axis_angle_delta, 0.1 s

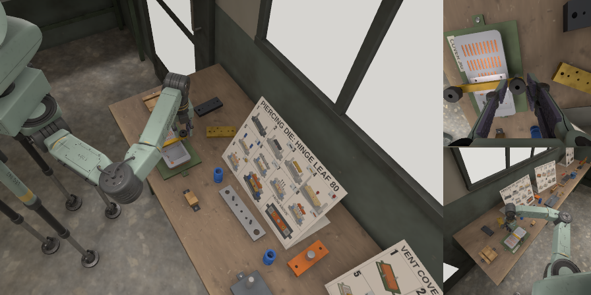R 604 211 895, 0 -1 -100, 81 59 0, 37. Base. Camera 906 -502 1892, -12 56 -82, 97 24 3

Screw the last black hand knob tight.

position: 0.0 0.0 0.0; rotation: 0.00 0.00 1.00 26.6
base: 0.0 0.0 0.0
